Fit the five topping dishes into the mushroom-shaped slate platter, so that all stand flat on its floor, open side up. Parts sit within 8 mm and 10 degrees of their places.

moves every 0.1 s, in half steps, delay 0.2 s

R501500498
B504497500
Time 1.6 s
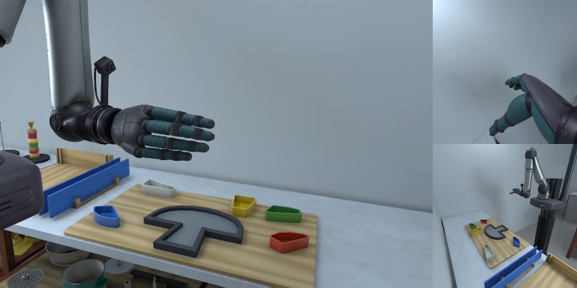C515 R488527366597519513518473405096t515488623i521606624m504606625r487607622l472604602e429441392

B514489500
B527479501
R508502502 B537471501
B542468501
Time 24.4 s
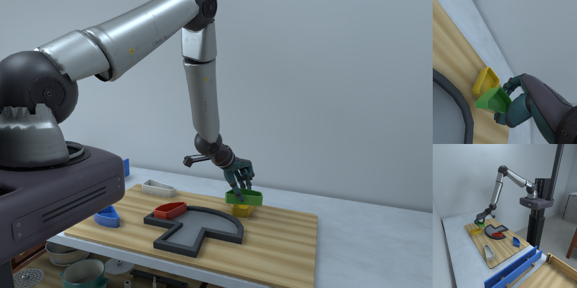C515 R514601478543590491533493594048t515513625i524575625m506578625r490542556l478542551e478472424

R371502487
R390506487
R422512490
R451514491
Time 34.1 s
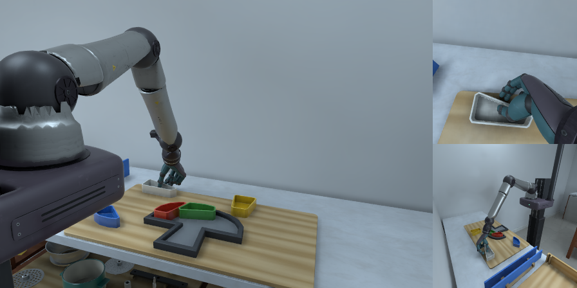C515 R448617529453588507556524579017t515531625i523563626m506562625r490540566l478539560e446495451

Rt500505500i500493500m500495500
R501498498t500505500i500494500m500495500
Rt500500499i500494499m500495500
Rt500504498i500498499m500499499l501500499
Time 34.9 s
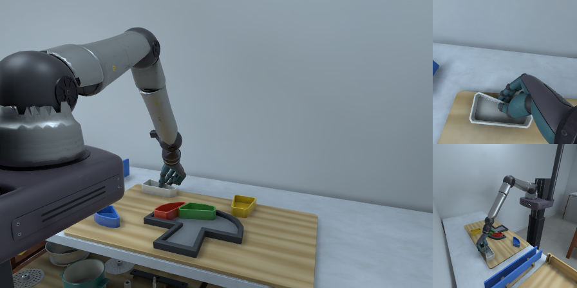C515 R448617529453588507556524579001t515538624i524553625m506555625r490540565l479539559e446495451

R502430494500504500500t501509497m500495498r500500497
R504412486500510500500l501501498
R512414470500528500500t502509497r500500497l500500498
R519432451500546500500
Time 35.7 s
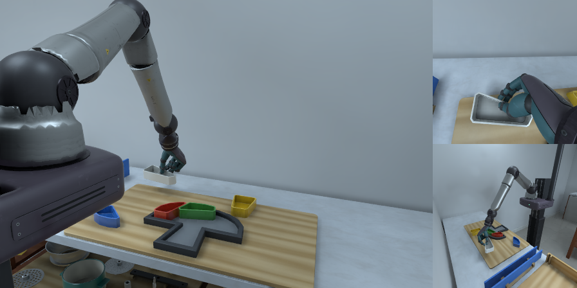C515 R450601524456588516572524566001t515539624i524553625m506556625r490540559l479539554e441478446

R527498429499568502500e475476491
R528500427500568500500e470482494
R525500428500568500500r499501499l500501499e472484495
R525500428500570500500e481488495
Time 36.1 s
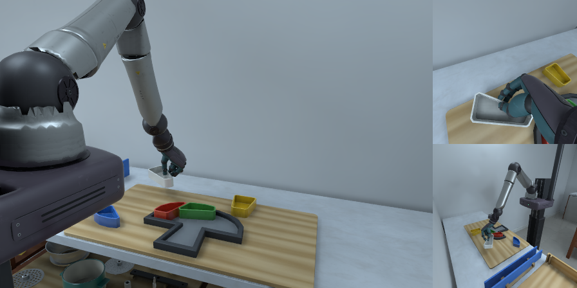C515 R455600515464588532591524535001t515539624i524553626m506556625r491541557l479540552e439472443

R525500430500570500500
R524500432498570499500r500502499
R524500432498568499500
R524498434499568502500
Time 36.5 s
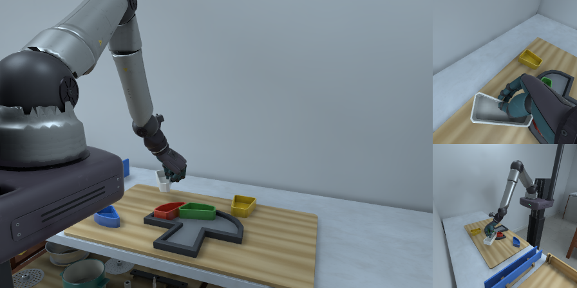C515 R459600504479588543597524499001t515539624i524553626m506556625r490541556l478541551e435470443

R524498434499568502500
R524498434499570502500
R523498436500570500500
R523498436500570500500
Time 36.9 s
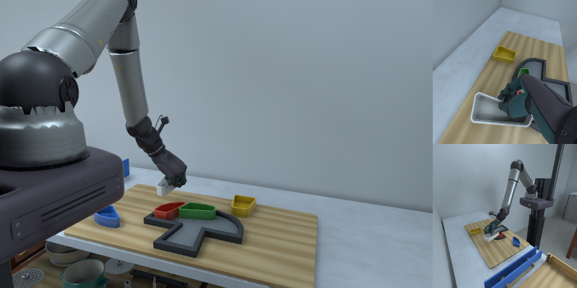C515 R463600495496588548590524463001t515539624i524553626m506556625r490543556l478541551e435469442

R523498438500568500500e514506502
R523500438500568500500e516506502
R525498438500568500500e520508501
R525498438500570500500e525508500
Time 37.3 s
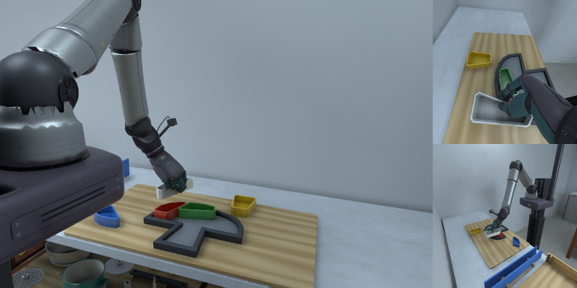C515 R468600485514588546570524432001t515539624i524553626m506556625r490543556l478541551e438469442

R526498439499570502500e532508498
R526498439499570502500
R526498441499568502500
R526498441500568500500
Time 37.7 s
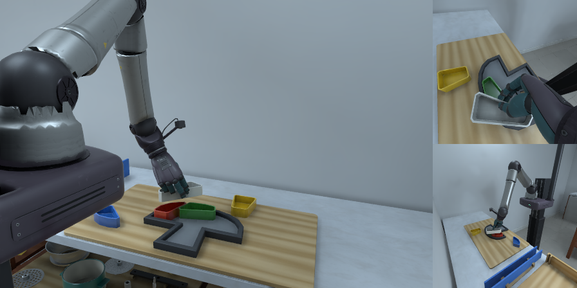C515 R472600475530588537540524411001t515539624i524553626m506556625r490543556l478541551e441470442

R524498440500568500500
R526500441500568500500e564510486
R524504446500562500500e575514483
R522508454500552500500e577518481
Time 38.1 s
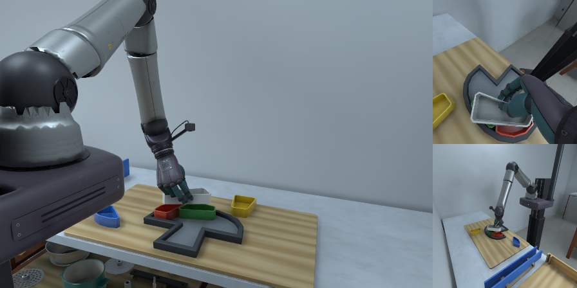C515 R477600465541588524504524403001t515539624i524553626m506556625r490543556l478541551e447471441

R515512467500538500500e557518488
R509516480
R505514489502512501500
R502510494
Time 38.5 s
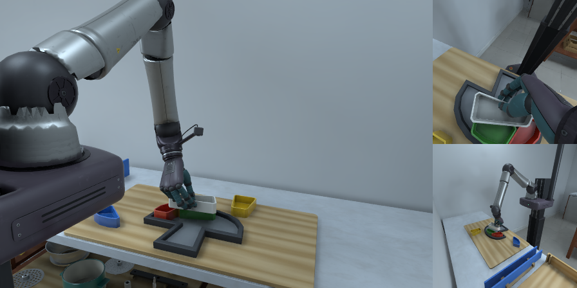C515 R480602457547588509473524407001t515539624i524553626m506556625r490543556l478541551e459474438

R501504496
hold
R501500498
hold
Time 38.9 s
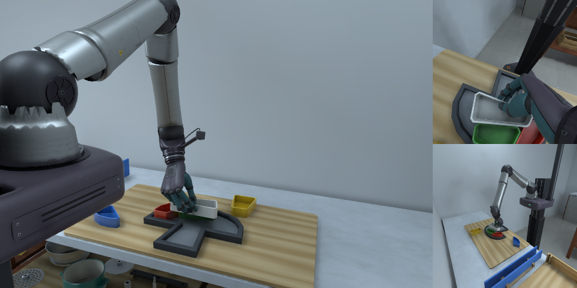C515 R481604456547588508470524408001t515539624i524553626m506556625r490543556l478541551e460475438

hold
R499504496502500499500
R499510496503500497500
R499516496
R499520498503500497500
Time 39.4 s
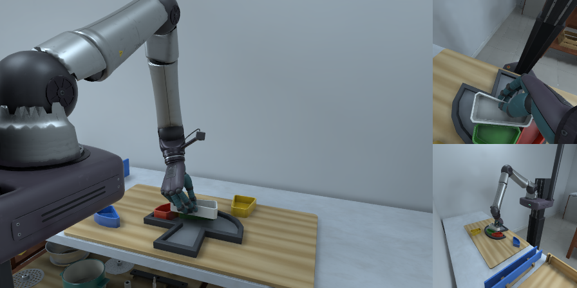C515 R481604456547588508470525408001t515539624i524553626m506556625r490543556l478541551e460475439

R499522502
R501522504501502498500
R501520504
R499520502
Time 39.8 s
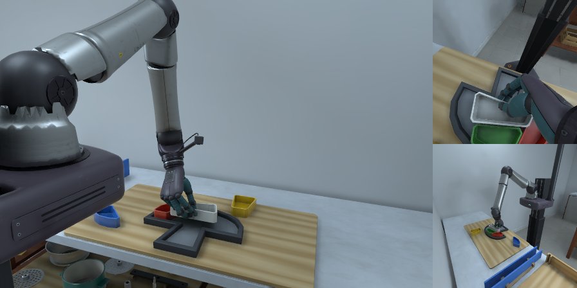C515 R481608457549587509470526408001t515539624i524553626m506556625r490543556l478541551e459478440

R500522500
R499524498
R497522497
R497516497
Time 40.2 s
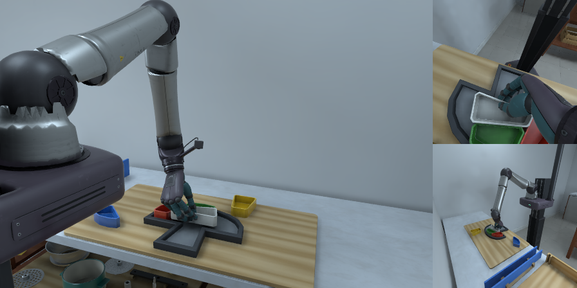C515 R481611457549587508470526408001t515539624i524553626m506556625r490543556l478541551e459481442

R497508497
R497504497
R499502498
hold
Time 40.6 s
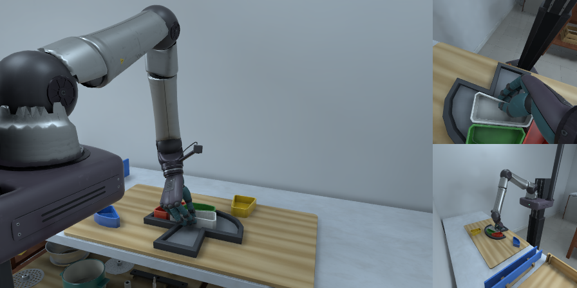C515 R480614457549587508470526408001t515539624i524553626m506556625r490543556l478541551e459483443

hold
hold
Rt502508498m500496499
Rt501503499i500499499m500499499
Rt500499500i500501500m500501500
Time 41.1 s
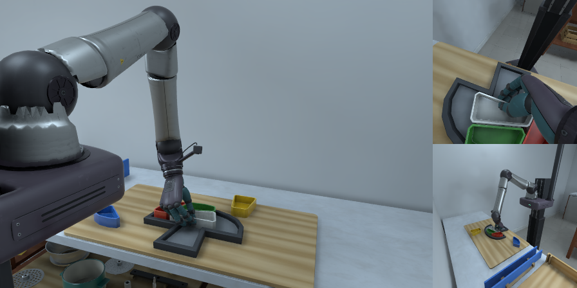C515 R480614457549587508470526408001t515539625i524553626m507555625r490543556l478541551e459484443

Rt500497500i500504500m500503500
Rt500495500i500505500m500505500
Rt500493500i500509500m500507500r500498504l500500503
Rt500495500i500506500m500504500r500499504l500499503
Rr500498507l501498506
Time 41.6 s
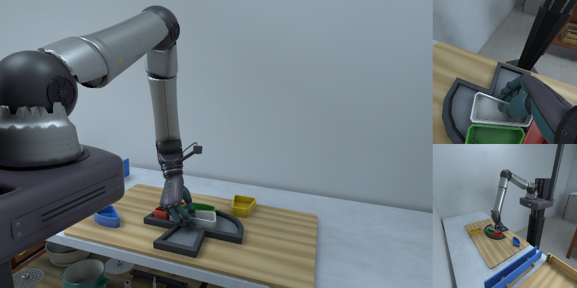C515 R480614457549587508470526408009t515535625i524558625m507559625r490543556l478541551e459484443

hold
Rr500500504l500500503
Rr500500502l500500502
Rr500500502l500500502
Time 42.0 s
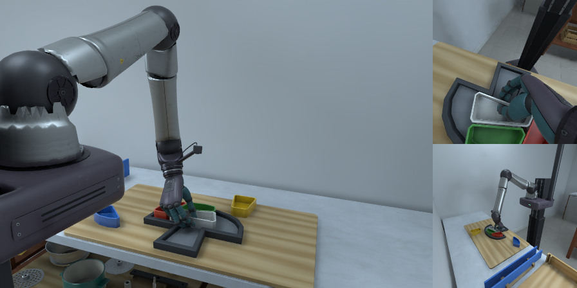C515 R480614457549587508470526408017t515531625i524562626m507562625r490541564l478540557e459484443

hold
Rr500500502
Rr500499501
R501496498t500495500i500505500m500506500
R501476498t500483500i500517500m500518500
R496452499t500472500i499526501m500524501
R475432502496498499500t500468500i499529500m500528501
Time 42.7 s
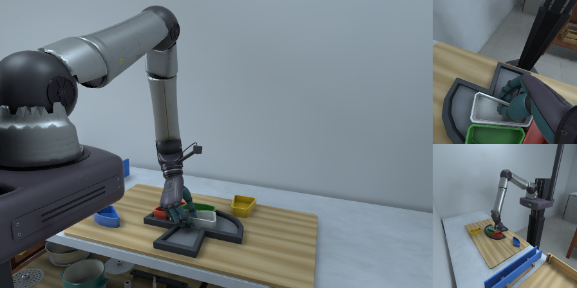C515 R480614457549587508470526408018t515530625i524563626m507563625r490540566l478539559e459484443

R447426507492496498500i499520500m500523500
R413442514489494495500t500488499i500513499
R391462521486494492500e447500519
R378482524482494491500
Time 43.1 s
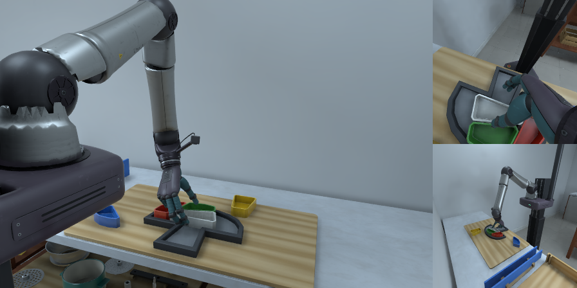C515 R477606457549587508471525408083t515497625i523595626m507594626r490540566l479539559e457477441

R374492523482492491500
R372498524482492489500
R370500524482492489500
R370500524482492489500e429560535
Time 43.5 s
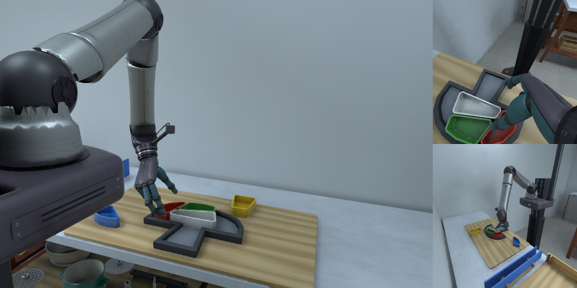C515 R457601462553585501476517404092t515493625i524601626m507601626r490540566l479539559e445480446

R370500522482492489500e432566532
R370500522482490489500e423568527
R370500522482490489500
R370500522484490490500
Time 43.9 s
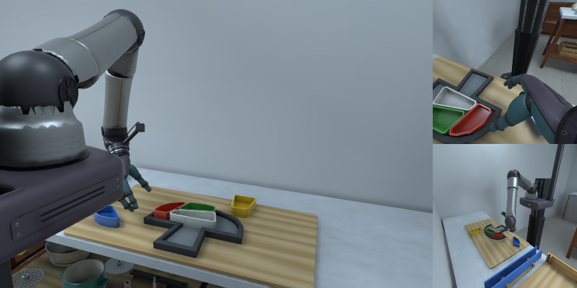C515 R439601465558582496480509402092t515493625i524601626m507601626r490540566l479539559e436487450

R372502522484490490500
R383508519487490488500
R401516515488492491500
R431518509491494494500
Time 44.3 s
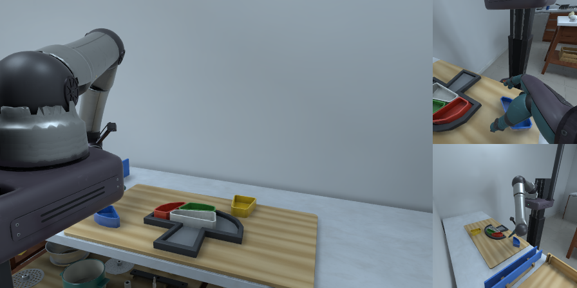C515 R416601470563577491486500401092t515493625i524601626m507601626r490540566l479539559e418501454

R462514504
R485510500
hold
hold
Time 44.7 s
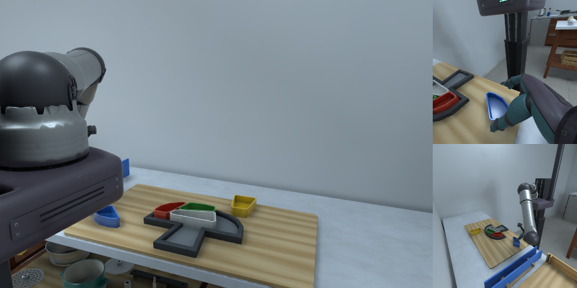C515 R405603472566574489489495401092t515493625i524601626m507601626r490540566l479539559e410509454

hold
hold
R514504493502500509500
R527512491503500519500
R540518488503500530500
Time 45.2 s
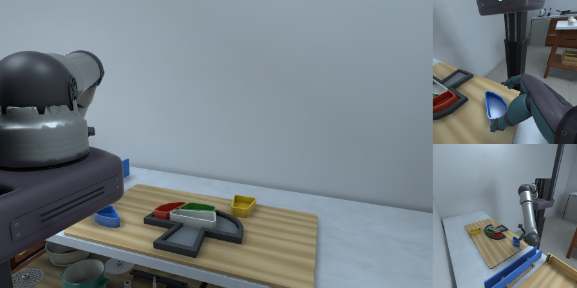C515 R405604472566574490490495401092t515493625i524601626m507601626r490540566l479539559e410510454

R545522487503502536500
R542526488503502536500e590484505
R536530491504502532500e584498503
R523536492502500523500
